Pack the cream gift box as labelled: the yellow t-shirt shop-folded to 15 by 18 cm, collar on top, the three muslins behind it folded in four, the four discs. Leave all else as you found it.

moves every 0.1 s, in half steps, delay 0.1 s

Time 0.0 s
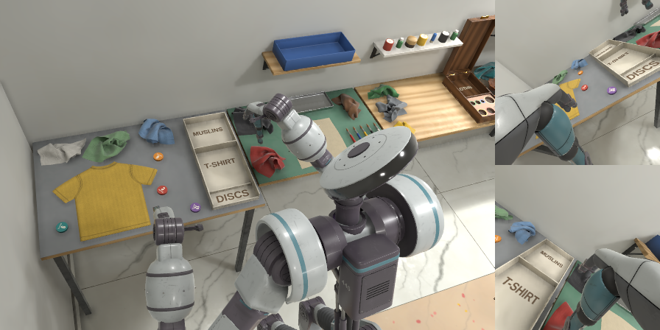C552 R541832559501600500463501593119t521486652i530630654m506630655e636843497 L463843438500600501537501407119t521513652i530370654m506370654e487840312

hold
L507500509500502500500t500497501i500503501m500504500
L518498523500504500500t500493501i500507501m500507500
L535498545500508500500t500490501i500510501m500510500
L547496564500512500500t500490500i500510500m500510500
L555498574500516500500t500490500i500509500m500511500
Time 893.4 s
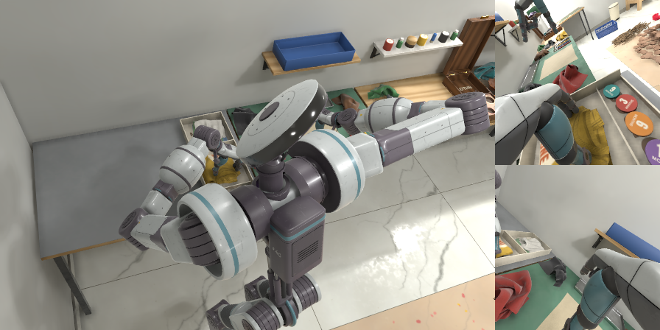C552 R602837572481595525442469575084t521487652i521627654m508554593e694719485 L515874536491599495412490454083t521494653i530391655m506390654e441831433

L492502497
L492502497m499500500
L492502497
Li500501500m500501500
Lm500501501
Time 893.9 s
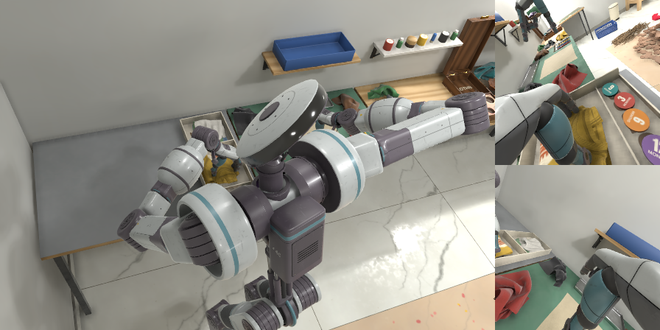C552 R602837572481595525442469575084t521487652i521627654m508554593e694719485 L514874535491599495412490454083t521494653i530390655m505390654e440831432

hold
Lm501501501
hold
hold
Lm500501500
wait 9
Li501500501
hold
hold
Li500501500
hold
Li500500499
Lm500500499
hold
hold
L500500500
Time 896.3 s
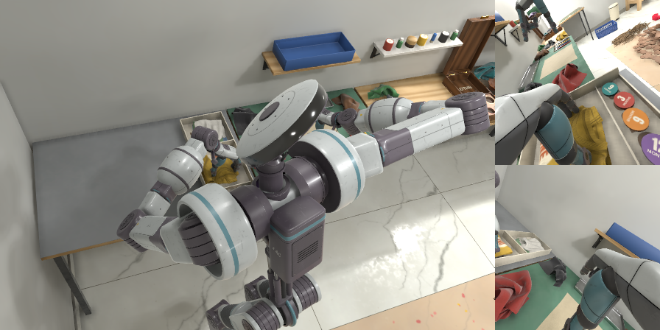C552 R602837572481595525442469575084t521487652i521627654m508554593e694719485 L514874535491599495412490454083t521494653i530391654m506391654e440831432

Li499500500m500500501
hold
hold
hold
hold
hold
hold
hold
Li501501500
hold
hold
hold
Lm500501500
hold
hold
hold
Li499500501
hold
hold
hold
Lm500500501
hold
Li500499499
Lm500500499
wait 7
Lm500499501
hold
Li501500501
hold
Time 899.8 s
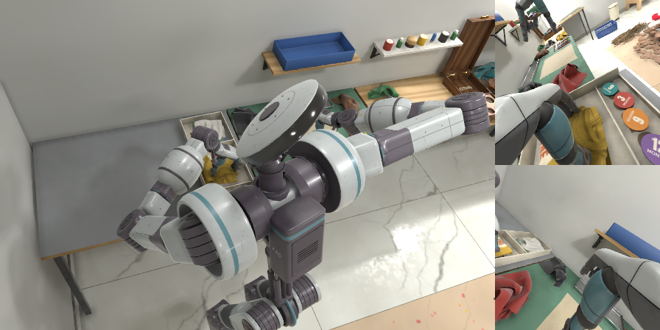C552 R602837572481595525442469575084t521487652i521627654m508554593e694719485 L514874535491599495412490454083t521494653i530391655m506391655e440831432

hold
hold
hold
Li500500499
hold
Li499500499
Lm501500500
Lm500500499
hold
hold
Li500500501m500500501
hold
hold
hold
Li501500500
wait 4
Li500500499
hold
hold
hold
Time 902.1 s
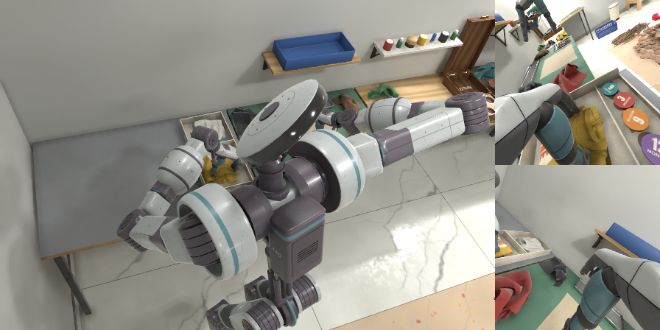C552 R602837572481595525442469575084t521487652i521627654m508554593e694719485 L514874535491599495412490454083t521494653i530391654m506391654e440831432

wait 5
Lm500500499
hold
hold
hold
Li499500501m500500501
hold
hold
hold
hold
L500504500500500498500m499500500
L498504500502500494500
L498504498502500494500
L498504498504500494500m500499500
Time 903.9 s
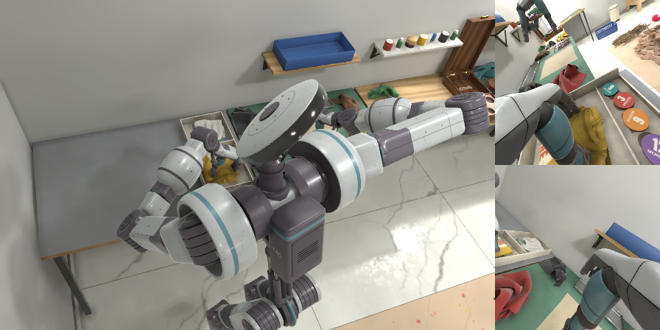C552 R602837572481595525442469575084t521487652i521627654m508554593e694719485 L514875535494600496411493454082t521493653i529391655m505391654e439832430

Li501500499
hold
hold
Lm501499500
hold
Lt500500501
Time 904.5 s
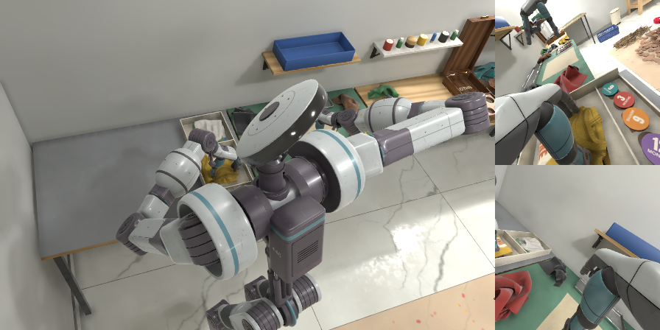C552 R602837572481595525442469575084t521487652i521627654m508554593e694719485 L514875535495600498411495454083t521494653i530391654m506390654e439833429

Lt500499501m500500501
L498502500t500503501i500497501m500497501
L496502500t500506500i500494501m500493501
L494502498t500507499m500493500
L494502498t500506499m500494499
Lm500496499
L496502500t500499500m500499500
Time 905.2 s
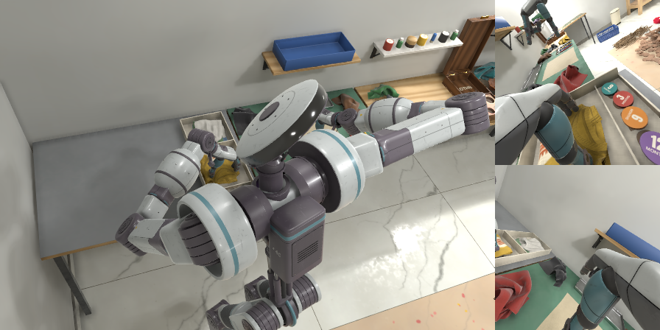C552 R602837572481595525442469575084t521487652i521627654m508554593e694719485 L513875535496600498411495454097t521501653i530385655m506383654e439833429

Lt500493501i499502500m500502500
Lt501489501i499505500m500504500
Lm500504500
Lm500504500
Lt500498500m500503500
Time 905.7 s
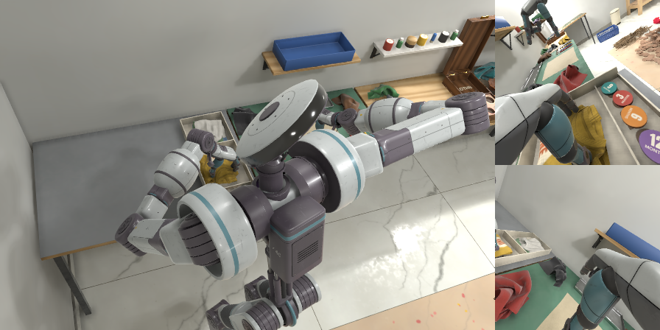C552 R602837572481595525442469575084t521487652i521627654m508554593e694719485 L512875535495600498411495454082t522491654i529389655m506388654e438832428

Lt499500499
Lt499501500
Lt500501500m500502501
Lt500501500
Lm500502500
Lm500501500
Lt500501500
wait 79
L500500500498500502500
L500500500498500504500
L498500500498500504500
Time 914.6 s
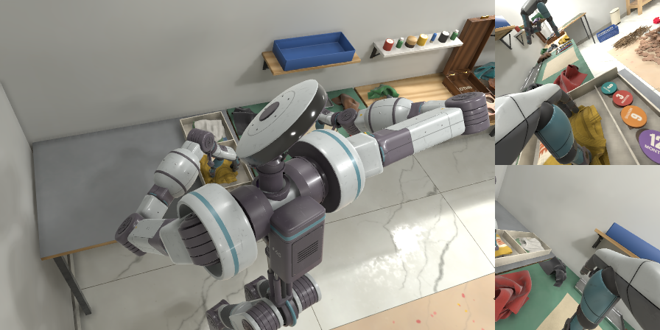C552 R602837572481595525442469575084t521487652i521627654m508554593e694719485 L512875535495600497411494454083t521493654i529389655m506390655e438832429

L496500498
L494500498
hold
L496502500
hold
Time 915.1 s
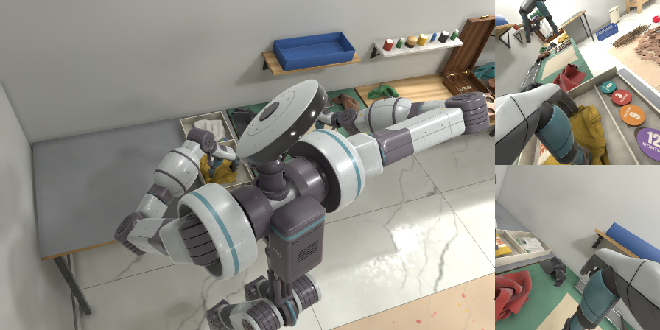C552 R602837572481595525442469575084t521487652i521627654m508554593e694719485 L511875534494600497411493454083t521493654i529389655m506390655e438832429

L498502500
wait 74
L498500500
L498498498500500498500
L496496498502500494500
L494498498
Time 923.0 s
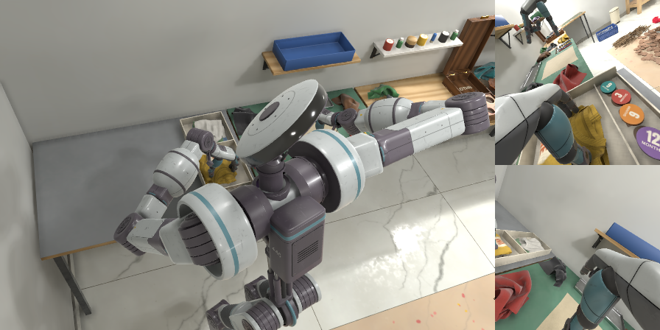C552 R602837572481595525442469575084t521487652i521627654m508554593e694719485 L511874534496600498411496454083t521493654i529389655m506390655e437832428

L492498497
L494500498
L494500498
L494502498
hold
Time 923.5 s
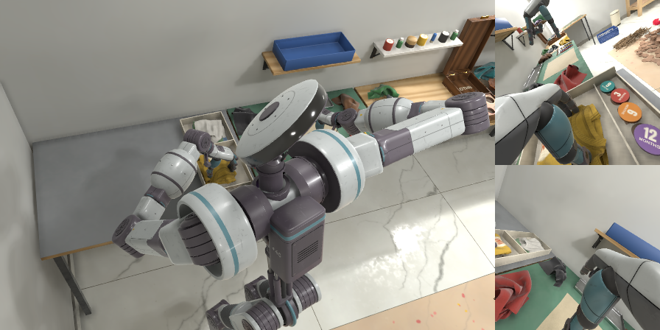C552 R602837572481595525442469575084t521487652i521627654m508554593e694719485 L509874533496600498411496454083t521493654i529389655m506390655e436832427

hold
L498500500
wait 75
L502496500498500506500
L502494500495500512500
L502490502495500510500
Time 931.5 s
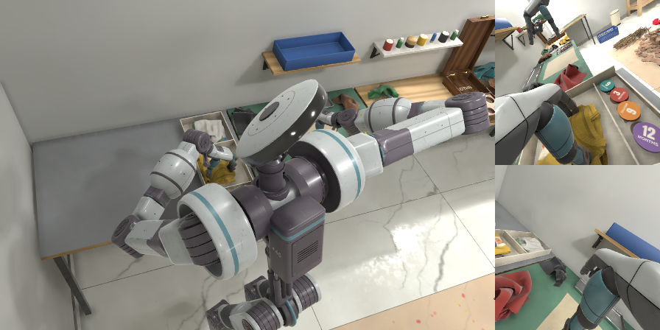C552 R602837572481595525442469575084t521487652i521627654m508554593e694719485 L509874533494600497411493454083t521493654i529389655m506390655e436831428

L502488502
L502480500
L500472500
L498464500t500504500i500498500m500497500
L500464500t500506500i500496500m500495500
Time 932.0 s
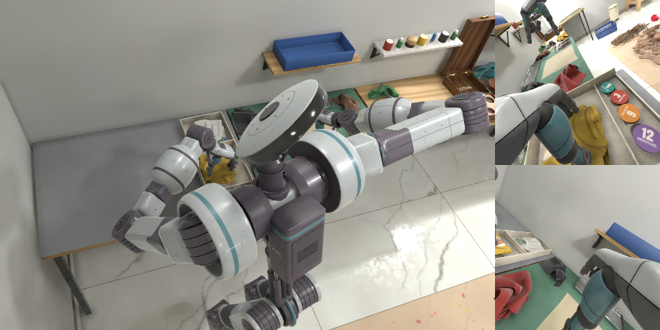C552 R602837572481595525442469575084t521487652i521627654m508554593e694719485 L509868533491599495412490454084t521494654i529389655m506390655e435829431

L500474500
hold
L500500500
hold
hold
hold
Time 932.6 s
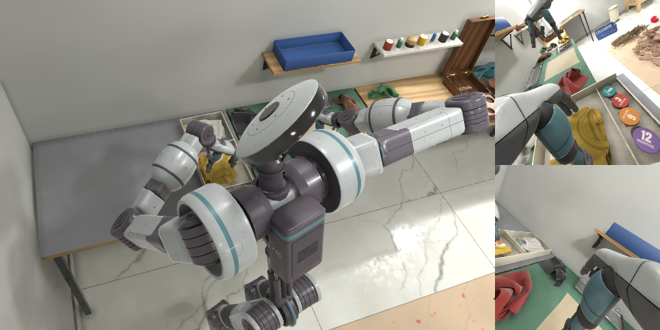C552 R602837572481595525442469575084t521487652i521627654m508554593e694719485 L509865533491599495412490454093t521498654i529386655m506385655e435828431

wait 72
L490482497500494500500t500505500i500495500m500495500
L478464492502488498500t500508500i500492500m500492500
L459450487504482496500t500510499m500490499
L445452480502476494500t500510499i500494500m500489500
L433458477502470494500t500507498i500493499
L430470477504468496500i500494498m500496500
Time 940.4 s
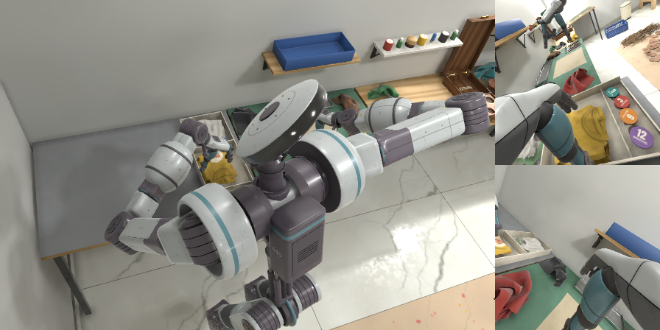C552 R602837572481595525442469575084t521487652i521627654m508554593e694719484 L500855530495600496419493442117t521511652i530375655m506372655e428828423

L426478476504468498500
L424480476504468498500
L418482476504468496500
L414486472504468496500
L406488471504468498500
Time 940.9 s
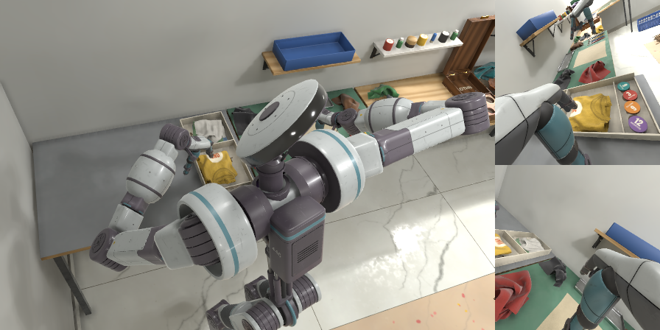C552 R602837572481595525442469575084t521487652i521627654m508554593e694720484 L481850525499600499438498422119t521513652i529375655m506370654e419827406

L402490471504468498500
L398492470502468498500
L398496468502468498500
L412496473502474498500
L433500479502482498500
